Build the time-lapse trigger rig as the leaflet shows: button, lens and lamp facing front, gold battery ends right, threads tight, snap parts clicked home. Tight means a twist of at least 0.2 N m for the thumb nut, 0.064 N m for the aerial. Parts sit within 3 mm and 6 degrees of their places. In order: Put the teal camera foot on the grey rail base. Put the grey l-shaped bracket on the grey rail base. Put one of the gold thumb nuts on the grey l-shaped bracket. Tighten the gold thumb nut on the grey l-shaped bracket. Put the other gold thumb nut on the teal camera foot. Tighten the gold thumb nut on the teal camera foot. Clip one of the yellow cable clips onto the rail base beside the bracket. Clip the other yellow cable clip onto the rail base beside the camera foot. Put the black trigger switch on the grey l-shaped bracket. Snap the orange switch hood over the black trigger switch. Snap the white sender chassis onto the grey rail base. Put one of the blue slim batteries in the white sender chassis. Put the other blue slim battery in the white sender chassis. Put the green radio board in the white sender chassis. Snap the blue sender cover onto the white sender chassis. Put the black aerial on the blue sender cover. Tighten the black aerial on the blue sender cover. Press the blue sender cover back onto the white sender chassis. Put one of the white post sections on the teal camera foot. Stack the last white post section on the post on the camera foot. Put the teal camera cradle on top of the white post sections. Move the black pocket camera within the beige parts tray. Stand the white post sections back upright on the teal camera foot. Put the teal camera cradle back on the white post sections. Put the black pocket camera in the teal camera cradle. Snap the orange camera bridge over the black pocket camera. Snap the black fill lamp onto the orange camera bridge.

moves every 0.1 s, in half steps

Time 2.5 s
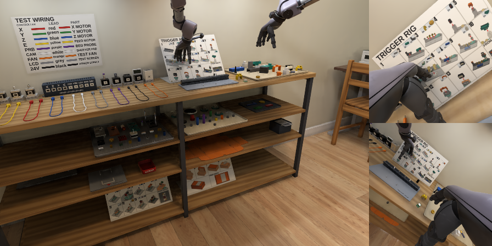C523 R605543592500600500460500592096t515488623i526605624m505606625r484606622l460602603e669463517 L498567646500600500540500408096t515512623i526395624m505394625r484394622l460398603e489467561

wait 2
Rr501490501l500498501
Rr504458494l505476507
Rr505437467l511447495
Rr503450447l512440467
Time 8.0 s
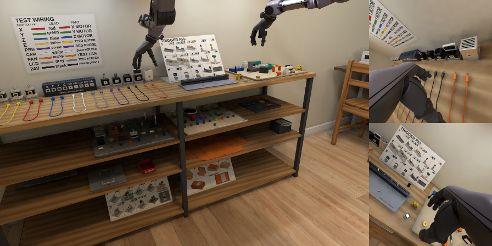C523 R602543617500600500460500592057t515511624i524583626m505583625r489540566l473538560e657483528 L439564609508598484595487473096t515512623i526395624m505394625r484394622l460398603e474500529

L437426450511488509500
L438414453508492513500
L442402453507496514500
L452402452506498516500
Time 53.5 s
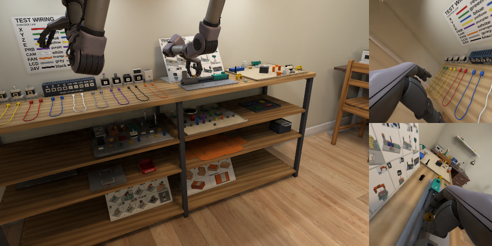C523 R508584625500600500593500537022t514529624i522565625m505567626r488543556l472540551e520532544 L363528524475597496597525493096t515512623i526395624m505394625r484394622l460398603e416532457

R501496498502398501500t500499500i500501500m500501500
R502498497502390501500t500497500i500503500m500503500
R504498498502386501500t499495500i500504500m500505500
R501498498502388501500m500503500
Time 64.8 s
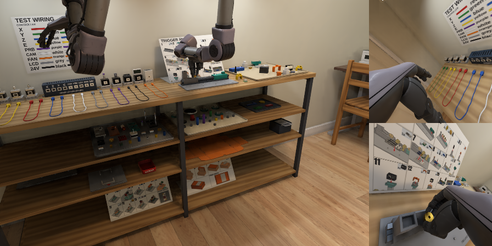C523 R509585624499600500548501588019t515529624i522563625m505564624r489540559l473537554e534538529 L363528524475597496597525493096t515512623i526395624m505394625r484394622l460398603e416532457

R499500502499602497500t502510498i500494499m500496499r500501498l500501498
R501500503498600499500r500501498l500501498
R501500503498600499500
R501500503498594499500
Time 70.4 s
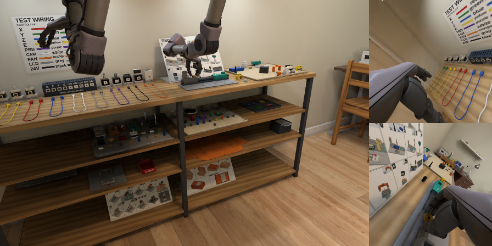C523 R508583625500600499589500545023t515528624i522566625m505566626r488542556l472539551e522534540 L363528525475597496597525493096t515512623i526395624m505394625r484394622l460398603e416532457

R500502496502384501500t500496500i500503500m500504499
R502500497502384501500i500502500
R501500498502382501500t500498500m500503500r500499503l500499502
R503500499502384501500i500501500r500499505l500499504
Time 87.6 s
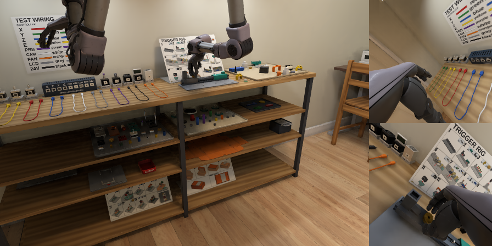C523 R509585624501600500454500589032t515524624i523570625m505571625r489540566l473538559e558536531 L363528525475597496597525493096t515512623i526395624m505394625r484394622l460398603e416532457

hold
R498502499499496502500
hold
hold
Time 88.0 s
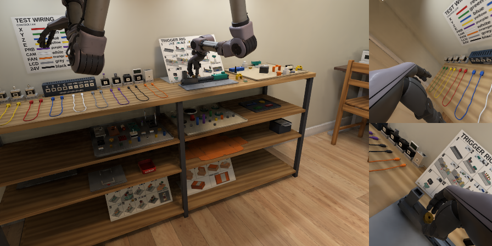C523 R509585624500600500445500583032t515524624i523570625m505571625r489540566l473538559e561535532 L363528524475597496597525493096t515512623i526395624m505394625r484394622l460398603e416532457

R502500501499502502500t500501500i500499500m500499500
R502500501500506500500t500504500i500496500m500495500
R500500500500512500500
R498500499500516500500t500504500i500496500m500495500
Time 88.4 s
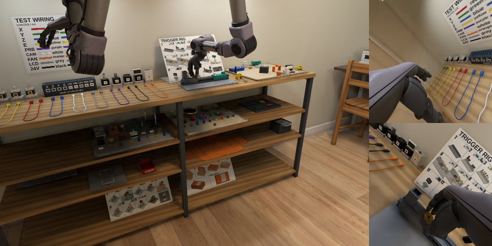C523 R509585624500600500447500585027t515526624i522568625m505568625r489540566l473538559e560535532 L363528525475597496597525493096t515512623i526395624m505394625r484394622l460398603e416532457

R500500500500524500500t500504500i500496500m500496500
R500500500500538500500t501500500i500501500m500501500
R497500501500564500500t501503499i500499499m500499499r500501499
R497502501498586499500t501508498i500497499m500497499r500500497l500500498
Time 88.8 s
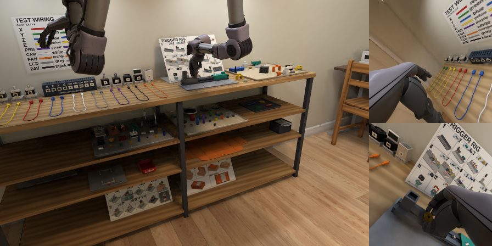C523 R509585624500600500476500597023t515528624i522566625m505565625r489540566l473538559e553537528 L363528524475597496597525493096t515512623i526395624m505394625r484394622l460398603e416532457

R497502501498598499500t501511497i500495499m500495498
R496500502501604498500t501509498r500500497l500500497
R498500503501602498500t502510498i500496499m500496499r500500497
R498500503499602497500r500500497l500500498
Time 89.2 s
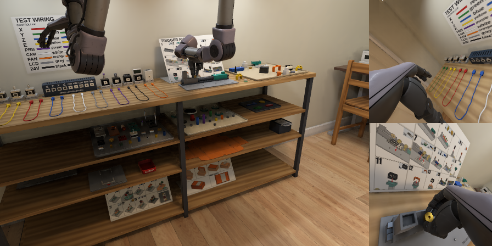C523 R509585624499600500547501589019t514529624i522564625m505563624r489540562l473538556e535538529 L363528524475597496597525493096t515512623i526395624m505394625r484394622l460398603e416532457

R498500503499604497500r500500497l500500498
R498500503499602497500r500501497l500500498
R500500504498602499500
R500500504498596499500m500495498r500501498l500501498
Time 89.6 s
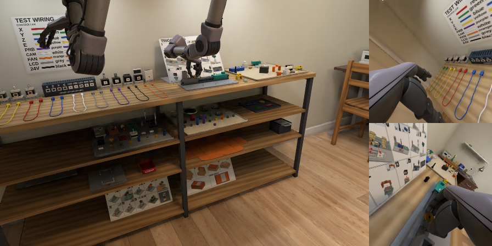C523 R509585624499600500594500534019t514530624i522564625m505564625r488541558l473538554e521533542 L363528524475597496597525493096t515512623i526395624m505394625r484394622l460398603e416532457

R501498503498562499500
R499498502498524499500
Rt504509498r500501499l500501499
R499500502500500500500
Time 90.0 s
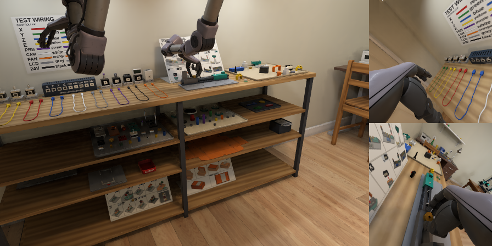C523 R509585624500600500600500506019t514530624i522564625m505564625r488541557l473539552e517530549 L363528524475597496597525493096t515512623i526395624m505394625r484394622l460398603e416532457

Rt502507498m500496498
R501498503500494500500t500502500i500499500m500499500
R498498503500486500500t499500500i500501500m500501500r500499501l500499501
R499494502500466500500t500499500
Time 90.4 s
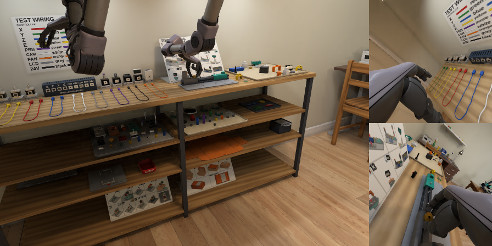C523 R509585625500600500599500511021t514529624i522565625m505565625r488542556l472539552e517530548 L363528524475597496597525493096t515512623i526395624m505394625r484394622l460398603e416532457

R499492502500446500500i500501500m500501500
R500496500500426500500t500499500i500501500
R499500497500410500500t500497500i500503500m500503500
R500500496502404501500t500496500i500503500m500504500
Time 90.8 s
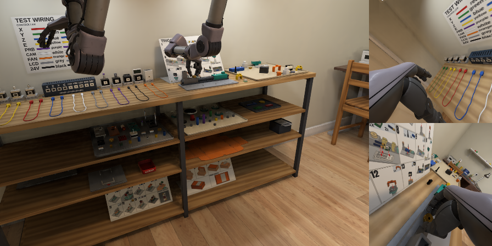C523 R508584625500600500586500551023t514528624i522566625m505566625r488541557l473539553e524535537 L363528525475597496597525493096t515512623i526395624m505394625r484394622l460398603e416532457

R502500497502404501500
R503500499502404501500t500497500i500502500r500499504l500499503
R503502499500402500500m500501500r500499506l500499505
R501502498499402502500t501499500r500499506l500499505
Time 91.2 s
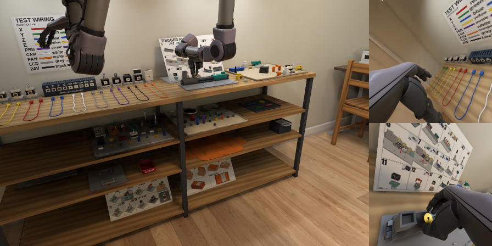C523 R509584624501600500523500597031t514524624i522569625m505570625r489540561l473538555e539538527 L363528524475597496597525493096t515512623i526395624m505394625r484394622l460398603e416532457

R501504498501402503500i500501500r500500505l500500504
R504506498501404503500
R504506498501410503500
R502502501501442503500r500500501
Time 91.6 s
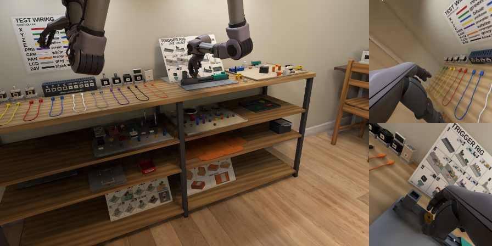C523 R509585624501600501456500590032t515524624i523570625m505570625r489540565l473538559e557536530 L363528524475597496597525493096t515512623i526395624m505394625r484394622l460398603e416532457

R500500500499478502500
hold
R500500500499500502500
hold
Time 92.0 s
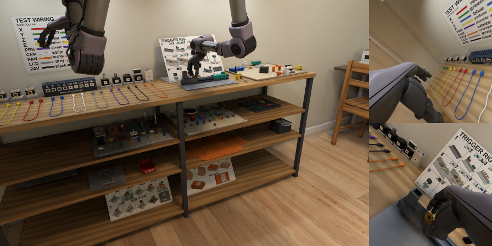C523 R509585624500600500447500585032t515524624i523570625m505570625r489540566l473538559e560535532 L363528524475597496597525493096t515512623i526395624m505394625r484394622l460398603e416532457

hold
R500500500500502500500t500501500m500498500
R500500500500506500500t500504500i500497500m500495500
R500500500500512500500m500495500
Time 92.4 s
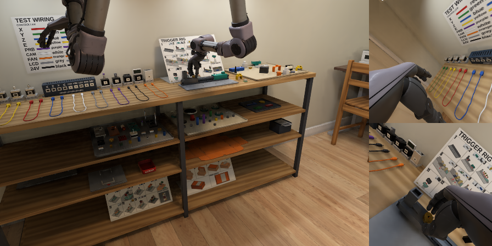C523 R509585624500600500449500586029t515525624i523570625m505568625r489540566l473538559e560535532 L363528525475597496597525493096t515512623i526395624m505394625r484394622l460398603e416532457

R500502500500516500500t500504500i500497500m500495500
R500500500500524500500t500503500i500497500
R498500499500538500500t500501500i500497500m500498500
R497502501500562500500t500498500i500497501
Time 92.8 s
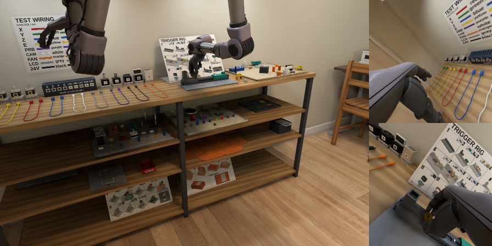C523 R509585624500600500465500594022t515528624i522566625m505564626r489540566l473538559e556536529 L363528525475597496597525493096t515512623i526395624m505394625r484394622l460398603e416532457

R497502501498586499500t500502499i500501500
R497500501498598499500t501507499i500500499m500497499r500500499l500500499
R499500502501600498500t501511498i500497499m500495498r500500497l500500497
R499500502501600498500t502511497m500494497
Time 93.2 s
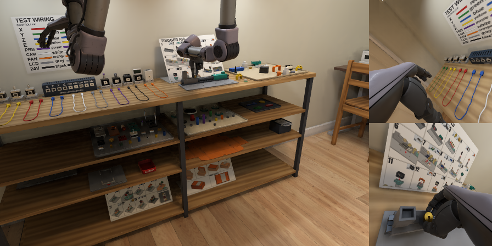C523 R509585624499600500532501595021t514529624i522565625m505564625r489540565l473538558e538538528 L363528524475597496597525493096t515512623i526395624m505394625r484394622l460398603e416532457

R498500503499600497500t502511497i500496499m500493497r500500497l500500498
R498500503499602497500r500500497l500500498
R498500503499600497500m500494498l500500498
R498500503498600499500r500500497l500500498
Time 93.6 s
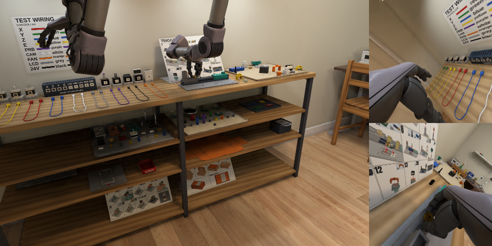C523 R509585624500600500587500549020t514529624i522564624m505563625r489540561l473538555e523535538 L363528524475597496597525493096t515512623i526395624m505394625r484394622l460398603e416532457

R500498504498594499500l500501498
R500498504498560499500m500493498r500501497l500501498
hold
R499500502500504500500r500501498l500501498
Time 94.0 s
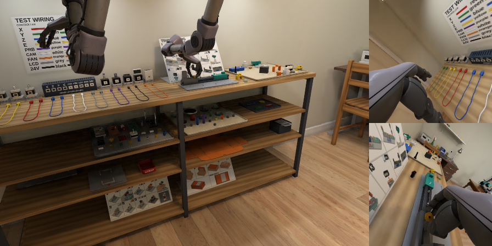C523 R509585625500600500600500506019t514530624i522564624m505564626r488541558l473539553e517530549 L363528524475597496597525493096t515512623i526395624m505394625r484394622l460398603e416532457

hold
hold
R499498502500494500500t502508499i500498500m500494498r500501499
R499496502500484500500t501503500i500499500m500498500r500501500
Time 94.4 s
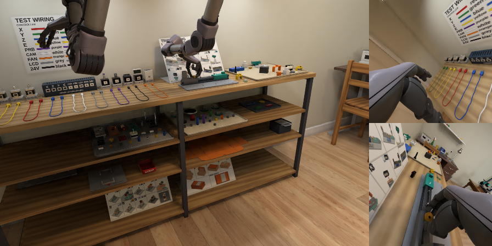C523 R509585625500600500600500507019t514530624i522564624m505564626r488541557l472539551e517530549 L363528524475597496597525493096t515512623i526395624m505394625r484394622l460398603e416532457

R499494502500466500500t500499500i500501500m500501500r500500501
R499492502500446500500r500499501
R500494500500426500500t500499499
R499500497500410500500i500501500m500500499
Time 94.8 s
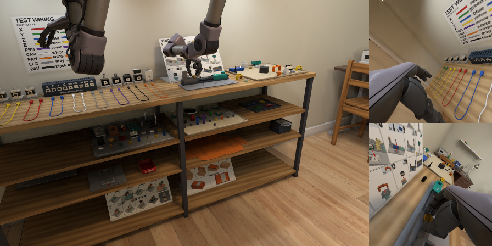C523 R509584625500600500590500543022t514528624i522565625m505566626r488541557l472539551e522534540 L363528525475597496597525493096t515512623i526395624m505394625r484394622l460398603e416532457

R500502496500402500500t500497500i500503500m500503500
R501500498502402501500t500497500i500503500m500504500
R503500499501402503500t500497500m500504500r500500501l500499501
R502500497501402503500i500502500m500503499r500499504l500499504
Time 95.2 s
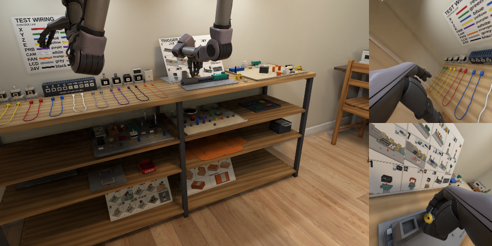C523 R509584624500600499540500592028t514525624i522568625m505569626r488541557l472539551e535538529 L363528524475597496597525493096t515512623i526395624m505394625r484394622l460398603e416532457

R502502497502400501500t501498501i500502501r500499506l500498505
R501504498502400501500m500501500r500499506l500499505
R502506501499402502500r500500504l500500504
R503506499499410502500r500500503l500500503
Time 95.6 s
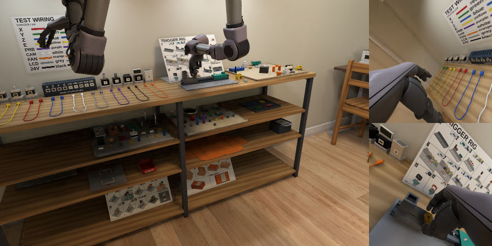C523 R509585624501600500468500595032t515523624i523570626m505571625r489540564l473538557e554537529 L363528524475597496597525493096t515512623i526395624m505394625r484394622l460398603e416532457

R503504499501444503500
hold
R498502499498496503500i500501500
hold
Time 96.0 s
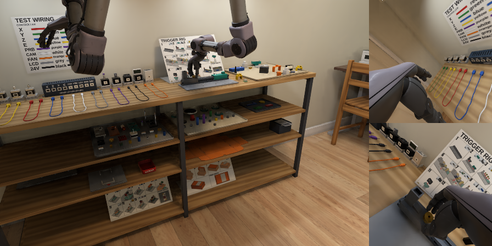C523 R509585624500600501445500584032t515523625i523570626m505571625r489540566l473538559e561535532 L363528524475597496597525493096t515512623i526395624m505394625r484394622l460398603e416532457

hold
R500500500500504500500t500502500i500497500m500498500
R500500500500508500500t500506500i499494500m500495500
R498500499500512500500m500495500
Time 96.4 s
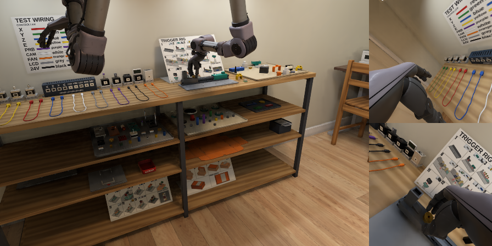C523 R509585624500600500447500585028t515525625i522568626m505569625r489540566l473538559e560535532 L363528524475597496597525493096t515512623i526395624m505394625r484394622l460398603e416532457

R500500500500516500500t500505500i500495500m500495500
R497500501500524500500t500502499i500498499m500499499
R497500501500536500500t501506498i500496499m500498499r500500498l500500499
R499500502498564499500t501508498m500498499r500500497l500500497
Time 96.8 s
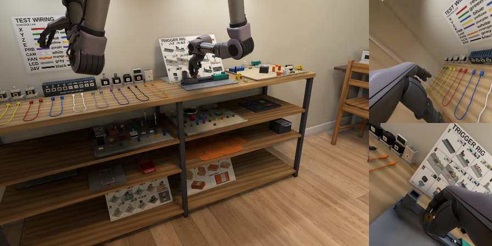C523 R509585624500600500464500593021t515528624i522564625m505565625r489540566l473538559e556536529 L363528524475597496597525493096t515512623i526395624m505394625r484394622l460398603e416532457

R499500502498588499500t501509498i500496499m500497499r500500497
R497500501500598500500t501509498r500500497l500500498
R499500502501600498500t502510497i500495498m500497499r500500497l500500498
R498500503499600497500r500500497l500500498
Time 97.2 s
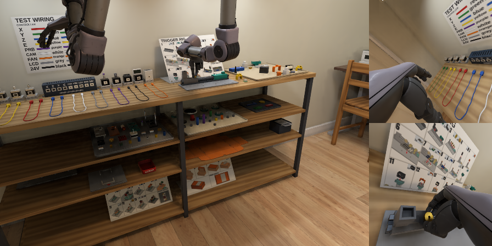C523 R509585624499600500531501595019t514530624i522564625m505564624r489540561l473538556e539538527 L363528524475597496597525493096t515512623i526395624m505394625r484394622l460398603e416532457

R498500503499600497500t502511498i500494499m500496499r500500497l500500498
R498500503499604497500r500501497l500501498
R500500504499602497500
R501500503498600499500
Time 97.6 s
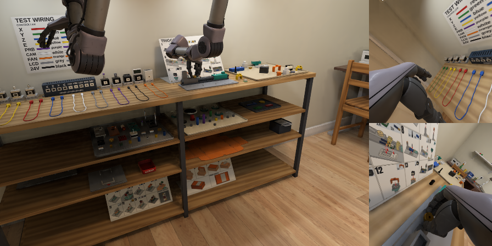C523 R509585625500600500587500549019t514530624i522563625m505564625r488541558l473538553e523535539 L363528524475597496597525493096t515512623i526395624m505394625r484394622l460398603e416532457

R501500503498594499500t503510497i500495499r500501498l500501498
R499500502499560497500t504509498i500496499
Rt504508498m500497499r500501499
R499500502500504500500t504507498r500501500l500501499
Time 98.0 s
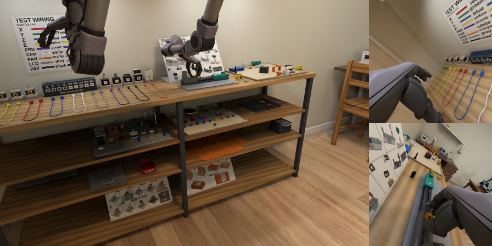C523 R509585625501600500600499507019t515530624i522564626m505564625r488542556l472539551e517530549 L363528524475597496597525493096t515512623i526395624m505394625r484394622l460398603e416532457

Rt502506498
Rt501505499i500497499m500498499
R499500502499494502500t500502500i500499500m500499500
R499498502499486502500t500500501i500501500m500501500r500499500l500499501
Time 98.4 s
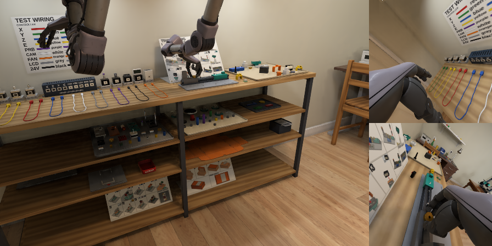C523 R509585625500600500600500508020t515530624i522564626m505565625r488543556l472540551e517530549 L363528524475597496597525493096t515512623i526395624m505394625r484394622l460398603e416532457

R499494502500466500500t500499500
R499494502500444500500i500501500m500501500
R499496497500418500500t501499500i500501500
R499500497500396500500t500497500i500503500m500502500
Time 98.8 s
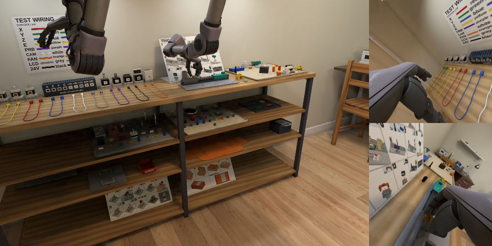C523 R508584625500600500589500545023t515529624i522566626m505567625r488542556l472539552e522534540 L363528525475597496597525493096t515512623i526395624m505394625r484394622l460398603e416532457

R502500497500384500500t500494500i501506500m500505500r500499503l500499502
R504500498502380501500i500505500m500506500r500499505l500499504
R504500498502382501500i500502500m500503500r500500506l500499505
R502500497501384503500m500499500r500499506l500499505
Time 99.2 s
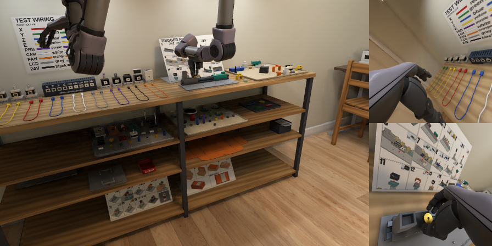C523 R509584624501600499534500594033t515523625i523571626m505572625r489541560l473538555e539538528 L363528524475597496597525493096t515512623i526395624m505394625r484394622l460398603e416532457

R501500498501382503500
R503502499501382503500m500499500r500499503l500500502
R503506499501382503500l500500501
R503506499501388503500
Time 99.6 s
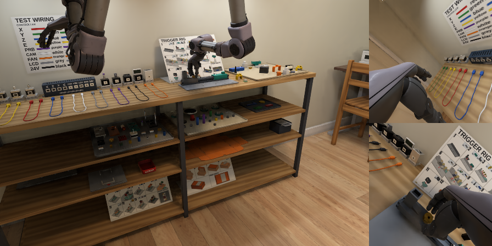C523 R509585624501600500442501581033t515523624i523571626m505570625r489540565l473538559e561534533 L363528524475597496597525493096t515512623i526395624m505394625r484394622l460398603e416532457

R502502501498430503500
R502498501498474503500
hold
hold
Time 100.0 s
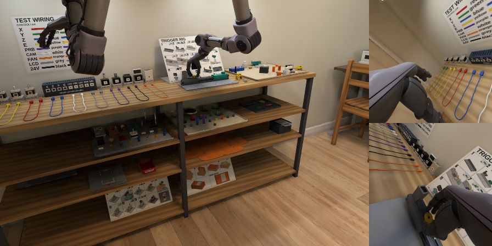C523 R509585624500600501419500559033t515523624i523570626m505571625r489540566l473537559e567531540 L363528524475597496597525493096t515512623i526395624m505394625r484394622l460398603e416532457

hold
hold
R500502500500504500500t500504500i500495500m500496500
R498502499500508500500t500506500i499494500m500495500
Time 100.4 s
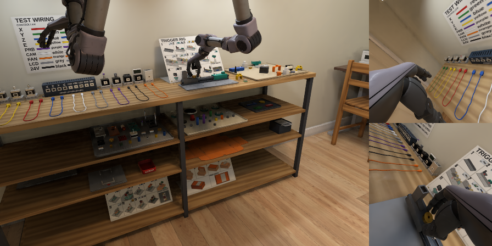C523 R509585624500600500420500560031t515524624i522569626m505570625r489540566l473537559e567531539 L363528525475597496597525493096t515512623i526395624m505394625r484394622l460398603e416532457

R499500497500512500500i499494500m500495500
R501500498500516500500t500505500m500495500
R500500500500524500500t501504499i500497499m500498499
R498500499500536500500t501508498i500495498m500497498r500501498l500500498
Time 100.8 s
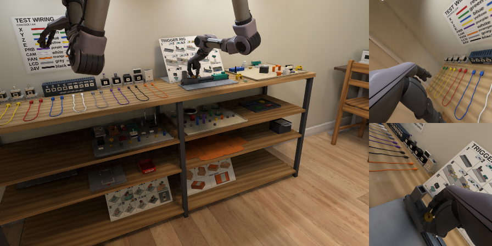C523 R509585624500600500428500569021t515529625i522565626m505565626r489540566l473537559e565532537 L363528525475597496597525493096t515512623i526395624m505394625r484394622l460398603e416532457

R498500499500562500500t501509497i500494498m500497498r500500497
R497500501498588499500m500496499r500500497l500500497
R497500501501598498500t501509498m500496499r500500497
R499500502501600498500t502508498r500500497l500500498
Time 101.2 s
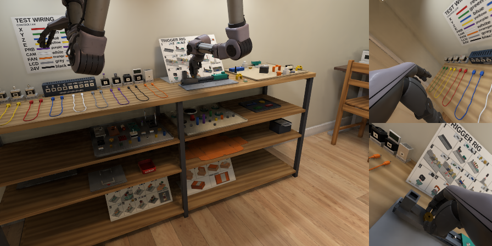C523 R509585624499600499477500597019t514530624i522564625m505564625r489540562l473537556e552537528 L363528524475597496597525493096t515512623i526395624m505394625r484394622l460398603e416532457

R499500502501598498500t502509498r500500497l500500498
R498500503499600497500r500501497l500500498
R498500503499600497500
R498500503499600497500r500501498l500501498
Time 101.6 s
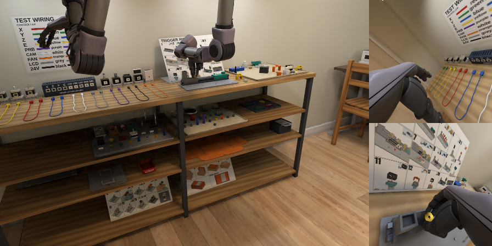C523 R509585624499600500540501592019t514530624i522564625m505564625r488541559l473537554e534538529 L363528524475597496597525493096t515512623i526395624m505394625r484394622l460398603e416532457

R499500502499602497500
R499500502498602499500r500501498l500501498
R499500502498600499500
R499500502498594499500
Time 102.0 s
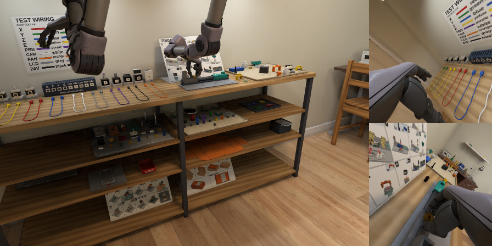C523 R509585624499600500591501542019t514530624i522564625m505564625r488542557l473539552e521533542 L363528525475597496597525493096t515512623i526395624m505394625r484394622l460398603e416532457

R499500502498562499500r500501499l500501499
R499500502498522499500
hold
hold
